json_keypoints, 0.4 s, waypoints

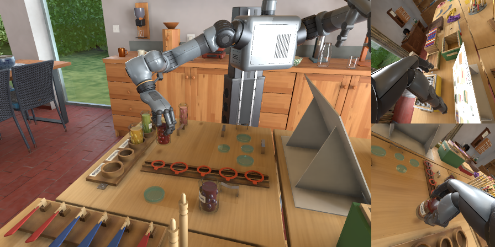R 394 -566 103, -1 1 -100, 88 47 -1, 45, tips 17 14 124, 26 75 124, 6 75 124, -13 42 57. L 589 -45 384, 0 0 -100, -100 0 0, 96, tips 17 13 122, 29 -106 123, 6 -107 125, -18 -107 121. Base. Camera 1136 -672 458, -88 22 -41, 25 97 0
{"right": {"points": [396.2, -567.4, 222.8, 366.0, -581.6, 103.0, 423.0, -551.1, 102.5], "thumb": [16.9, 14.0, 123.6], "index": [26.1, 75.3, 124.4], "middle": [5.6, 74.9, 124.4], "ring": [-13.5, 42.2, 57.1]}, "left": {"points": [588.5, -44.6, 504.2, 530.6, -44.6, 384.1, 646.6, -44.6, 384.3], "thumb": [16.9, 12.6, 122.0], "index": [29.1, -106.0, 123.5], "middle": [5.6, -106.9, 124.6], "ring": [-18.0, -107.0, 121.0]}, "base": [0.0, 0.0, 0.000]}

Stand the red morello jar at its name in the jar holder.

{"right": {"points": [451.0, -673.7, 236.2, 425.0, -674.5, 116.4, 475.6, -671.7, 116.1], "thumb": [18.7, 34.9, 120.4], "index": [25.1, 64.6, 122.6], "middle": [5.6, 64.3, 121.5], "ring": [-13.2, 41.4, 57.5]}, "left": {"points": [588.5, -44.4, 504.2, 530.6, -44.4, 384.2, 646.6, -44.4, 384.2]}, "base": [-0.2, 0.0, 0.000]}
